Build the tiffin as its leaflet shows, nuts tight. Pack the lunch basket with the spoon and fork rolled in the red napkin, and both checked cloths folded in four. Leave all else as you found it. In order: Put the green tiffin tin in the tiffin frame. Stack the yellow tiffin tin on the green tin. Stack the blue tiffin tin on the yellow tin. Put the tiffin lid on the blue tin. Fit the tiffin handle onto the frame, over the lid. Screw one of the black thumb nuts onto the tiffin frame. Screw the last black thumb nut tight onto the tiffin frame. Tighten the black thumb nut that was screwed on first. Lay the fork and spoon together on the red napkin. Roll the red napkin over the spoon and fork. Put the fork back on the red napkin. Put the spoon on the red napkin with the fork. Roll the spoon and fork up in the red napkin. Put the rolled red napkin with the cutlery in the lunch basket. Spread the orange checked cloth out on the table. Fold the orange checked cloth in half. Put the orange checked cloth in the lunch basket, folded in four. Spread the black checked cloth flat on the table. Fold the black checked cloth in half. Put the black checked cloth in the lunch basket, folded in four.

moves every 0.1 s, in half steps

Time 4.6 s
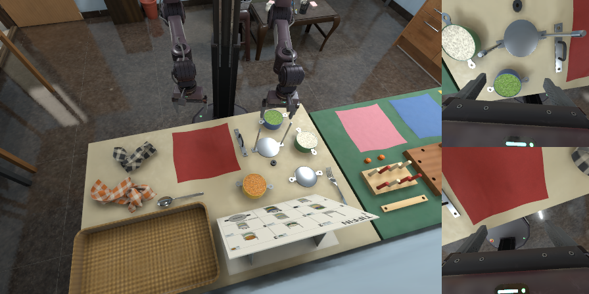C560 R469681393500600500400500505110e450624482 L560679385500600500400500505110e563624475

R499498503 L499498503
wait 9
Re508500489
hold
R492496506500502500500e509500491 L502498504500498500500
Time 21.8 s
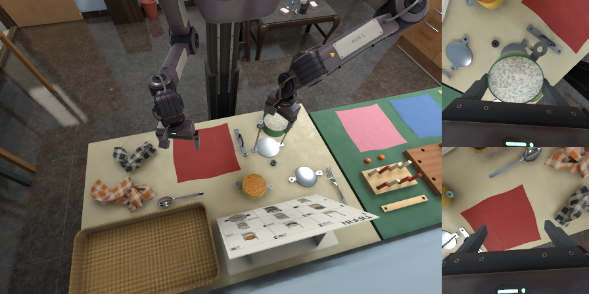C560 R465667341500600500400500510110e467622430 L555671369501600500431500573095e620578393

L499518503e496494493
hold
hold
hold
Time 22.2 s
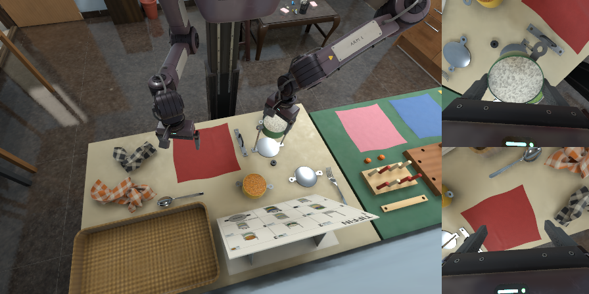C560 R465667341500600500400500510110e467621430 L555672369500600500431500573095e620578393

hold
L501498502
L504498503
hold
L499496503
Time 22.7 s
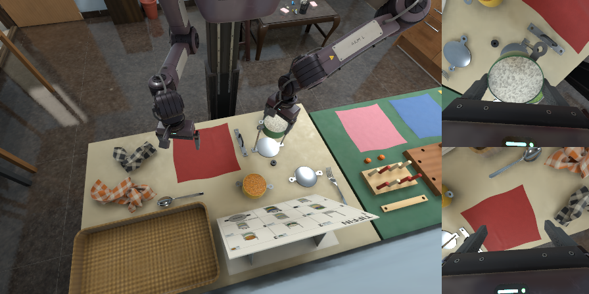C560 R465667341500600500400500510110e467621430 L556672369500600500431500573095e620577393

hold
hold
L501500502
L503502501
L503502501
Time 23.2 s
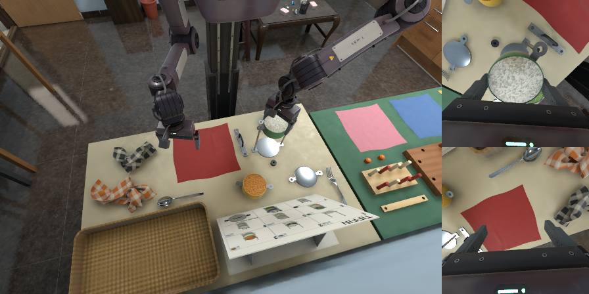C560 R465667341500600500400500510110e467621430 L556673369500600500431500573095e620578393

L503500501
hold
L499498503
L499498503
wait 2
L499498503
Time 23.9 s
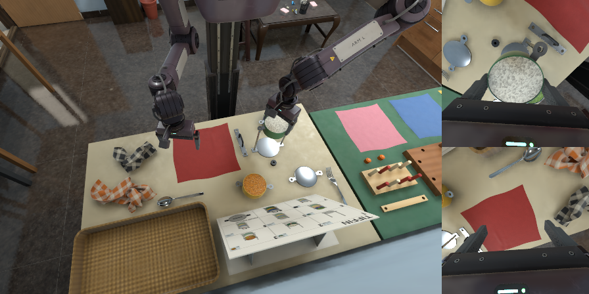C560 R465667341500600500400500510110e467621430 L556673369500600500431500573095e620578393

L501500502
L501504502
L499506503
L499508503
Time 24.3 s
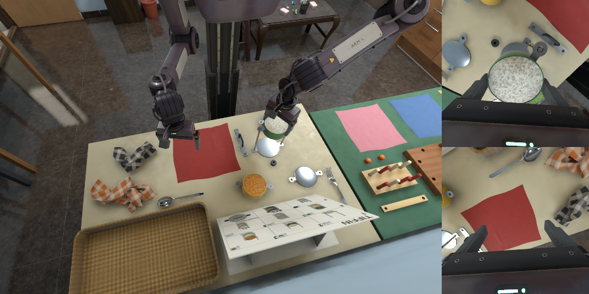C560 R465667341500600500400500510110e467621430 L557675369500600500431500573095e620578394

L501508502
L498504501
hold
hold
hold
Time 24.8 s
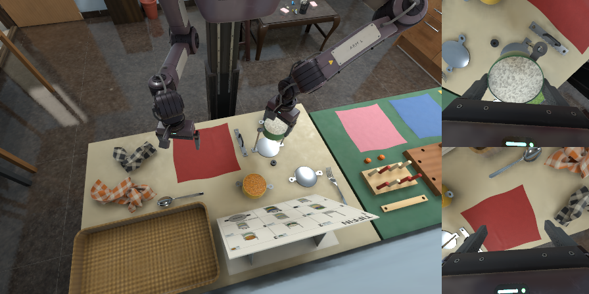C560 R465667341500600500400500510110e467621430 L556676369500600500431500573095e620579394

L501516502
L501536502
L499542503
L499540503
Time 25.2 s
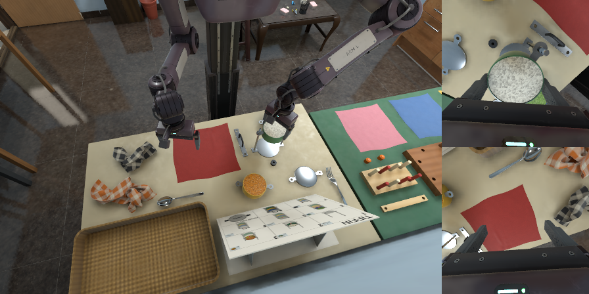C560 R465667341500600500400500510110e467621430 L557683369500600500431500573095e619582394

L498540501
L498542501
L499542503
L499540503e487514497
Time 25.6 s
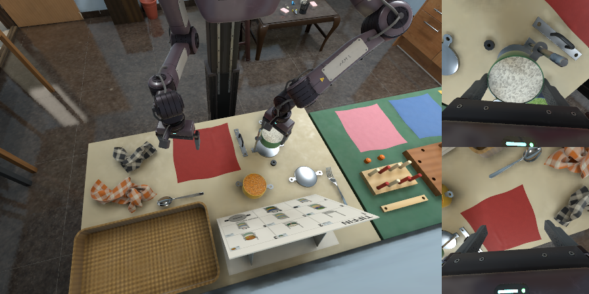C560 R465667341500600500400500510110e467621430 L557693369500600500431500573095e616586395

L499540503e487512495
L498540501
L501540502
L499538503
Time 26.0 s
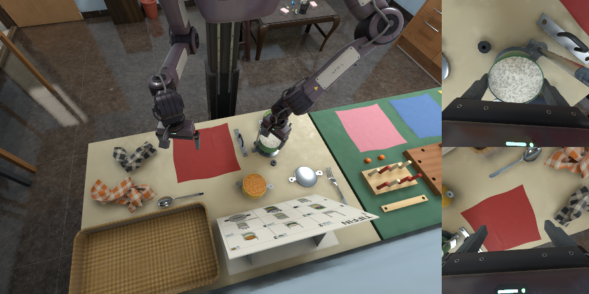C560 R465667341500600500400500510110e467621430 L557703368500600500431500573095e612590394

L499528503
L498514501
L501510502
L501508502
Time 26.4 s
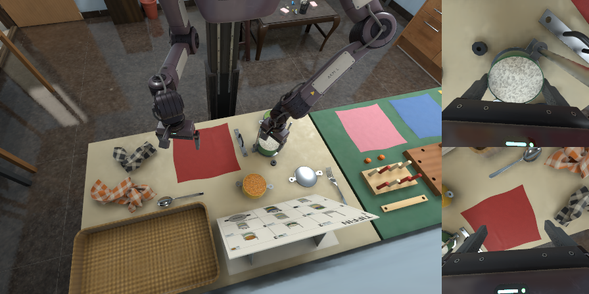C560 R465667341500600500400500510110e467621430 L557708369500600500432500573095e610592395

L500504500
hold
hold
hold
L498504501500500500513
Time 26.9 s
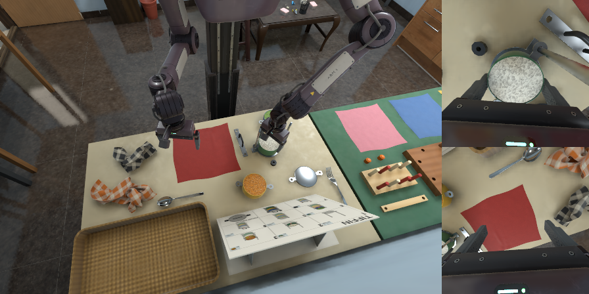C560 R465667341500600500400500510110e467621430 L557708369500600500432500573095e610592395

hold
hold
hold
hold
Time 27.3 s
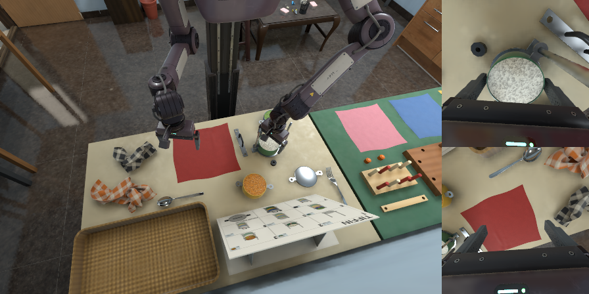C560 R465667341500600500400500510110e467622430 L556709368500600500432500573108e610593395

hold
L502478504
L501442502
L500418500e530464497
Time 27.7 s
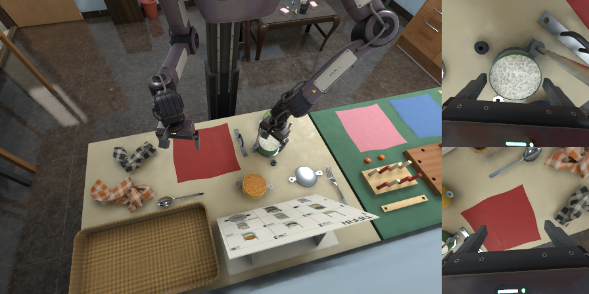C560 R465667341500600500400500510110e467621430 L556703368500600500432500573108e613590395

L499414503e528460493
L499412503e524462495
L501412502e522464496
L501414502e518466496
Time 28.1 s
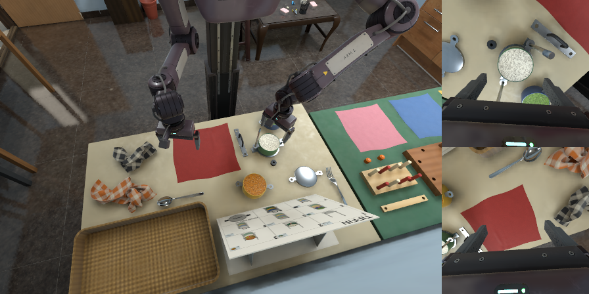C560 R465667341500600500400500510110e467621430 L557683368500600500432500573108e619582394

L499414503e515466495
L499432503e511472495
L499468503
hold
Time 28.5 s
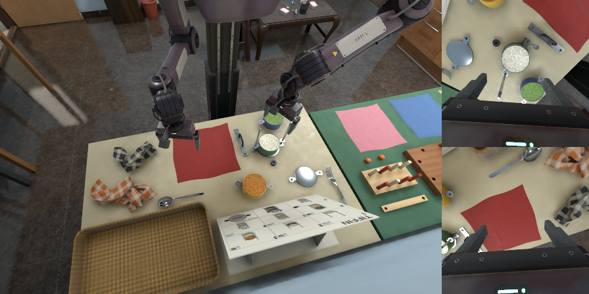C560 R465667341500600500400500510110e467621430 L557670369500600500432500573108e621576394

hold
hold
hold
L486502471500506500500
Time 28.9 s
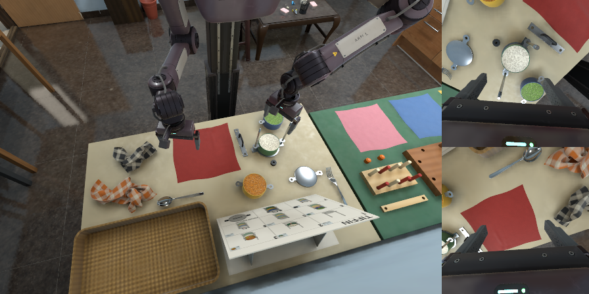C560 R465667341500600500400500510110e467621430 L556670368500600500432500573108e621576394

L473504440500512500500
L467506429500514500500
L467506429499514498500
L468504431497514499500
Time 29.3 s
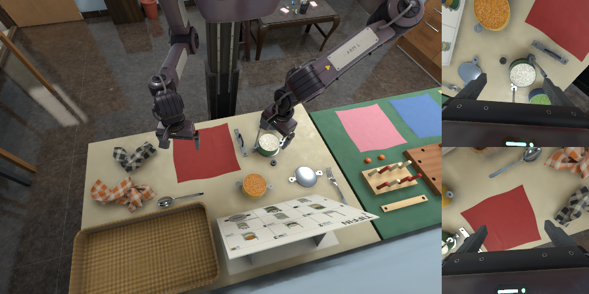C560 R465667341500600500400500510110e467621430 L549671352501600501440500580108e612577385

L468504431498514501500
L468508431498514501500
L469508428497514499500
L468506426497514499500e438490464
